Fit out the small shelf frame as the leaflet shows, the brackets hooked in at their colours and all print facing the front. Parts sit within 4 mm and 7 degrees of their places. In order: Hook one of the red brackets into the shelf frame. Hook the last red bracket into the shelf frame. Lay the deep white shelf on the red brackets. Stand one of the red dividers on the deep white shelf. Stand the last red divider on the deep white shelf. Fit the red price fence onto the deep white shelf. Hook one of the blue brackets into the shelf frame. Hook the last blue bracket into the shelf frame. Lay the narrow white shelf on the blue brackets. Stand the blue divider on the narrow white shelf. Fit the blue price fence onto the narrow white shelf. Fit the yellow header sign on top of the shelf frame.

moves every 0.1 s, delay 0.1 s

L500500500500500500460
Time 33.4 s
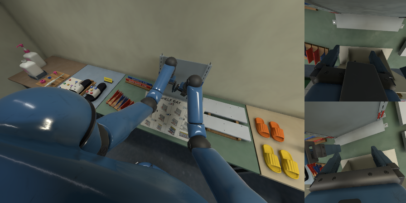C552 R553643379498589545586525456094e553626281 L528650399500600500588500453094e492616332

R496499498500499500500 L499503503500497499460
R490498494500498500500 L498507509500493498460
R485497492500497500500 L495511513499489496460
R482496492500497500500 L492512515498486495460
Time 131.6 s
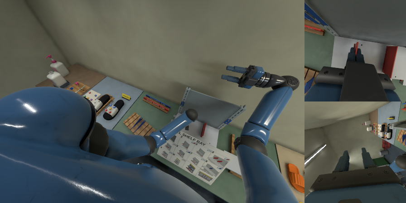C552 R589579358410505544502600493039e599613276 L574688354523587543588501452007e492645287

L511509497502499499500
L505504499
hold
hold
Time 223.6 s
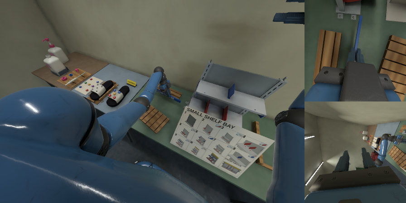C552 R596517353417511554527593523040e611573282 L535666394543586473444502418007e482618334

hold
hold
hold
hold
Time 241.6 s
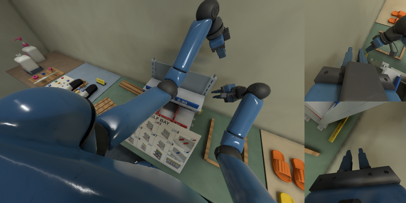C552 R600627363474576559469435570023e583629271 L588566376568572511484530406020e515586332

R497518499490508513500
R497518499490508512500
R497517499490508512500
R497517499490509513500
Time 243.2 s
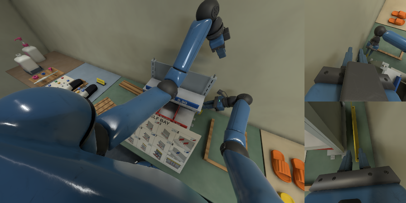C552 R595657362439571535544494590023e588623274 L588566376568572511484530406020e515586332

R498504500497503504500
hold
hold
R500499500500500500500
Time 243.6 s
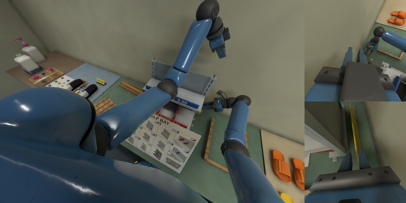C552 R594659362437570534547500588023e589623274 L588566376568572511484530406020e515586332

hold
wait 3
R496510502
R492521504
R490526505
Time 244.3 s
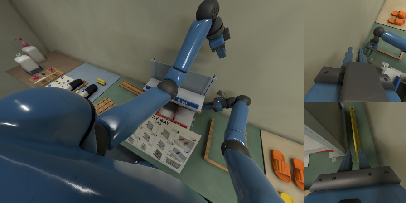C552 R594661362437570534547500588023e589622274 L588566376568572511484530406020e515586332

R490526505
R491525505
R491523505
R493519504
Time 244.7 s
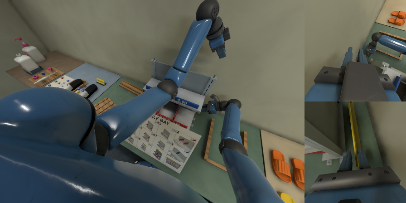C552 R589672364437570534547500588023e587622276 L588566376568572511484530406020e515586332

R495514502
R498507501
hold
hold
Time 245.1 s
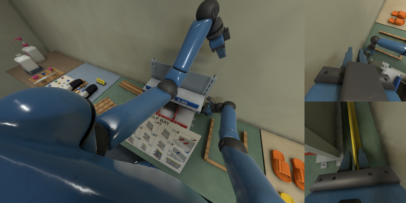C552 R587679366437570534547500588023e586621277 L588566376568572511484530406020e515586332

R500499500500500500477
hold
hold
hold
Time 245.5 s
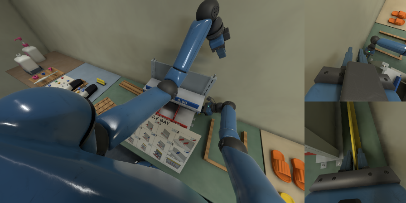C552 R587678366437570534547500588012e587620278 L588566376568572511484530406020e515586332

hold
hold
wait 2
R499488500 L493493505502498499500
R498475502 L484486512503497498500
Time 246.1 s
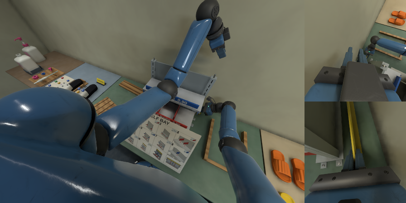C552 R587678366437570534547500588009e587620277 L588566377568572512484530406020e515586332

R494462505501499499500 L475479518505495496500
R489453508502498499500 L468474522506493495500
R487449510502497499500 L465471524507493495500
R487448512503497500500 L465471524507493495500
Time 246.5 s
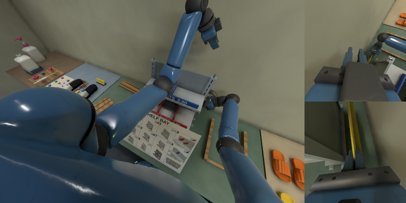C552 R584658369438571534545497589009e584621278 L575554387571566525496540408020e509584338

R486448512503497500500 L465472522506493495500
R485449512503497499500 L466473521506493496500
R485449511503498499500 L469475518506493497500
R484449511503498500500 L474479514505495497500
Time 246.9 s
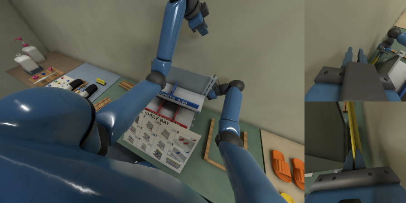C552 R577636374438571534542493591009e582615284 L560543396571558539508548413020e501581344

R484449511503497499500 L482486509503497498500
R484449510503497499500 L489491506502498499500
R484449509503498499500
R484449509503498499500 L499499500500499500500
